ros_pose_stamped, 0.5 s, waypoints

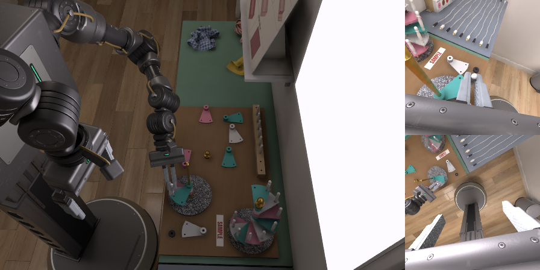R 369 -118 575, 0 0 -100, 0 -100 0, 110. L 409 102 159, 37 -70 -61, -88 -47 0, 8. Base. Camera 651 -323 1140, -17 54 -82, 96 29 -1
right_pose: {position: {x: 0.3691, y: -0.1178, z: 0.5751}, orientation: {x: 1.000, y: 0.000, z: 0.000, w: 0.000}}
right_gripper: {position: 0.1100}
left_pose: {position: {x: 0.4087, y: 0.1020, z: 0.1594}, orientation: {x: 0.770, y: -0.461, z: 0.377, w: 0.228}}
left_gripper: {position: 0.0083}
base: {forward: 0.0000, left: 0.0000, turn_left: 0.000}

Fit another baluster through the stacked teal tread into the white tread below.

right_pose: {position: {x: 0.3679, y: -0.1177, z: 0.5752}, orientation: {x: 1.000, y: 0.000, z: 0.000, w: 0.000}}
left_pose: {position: {x: 0.4087, y: 0.1020, z: 0.1554}, orientation: {x: 0.770, y: -0.462, z: 0.376, w: 0.227}}
left_gripper: {position: 0.0004}
base: {forward: -0.0003, left: 0.0000, turn_left: 0.001}
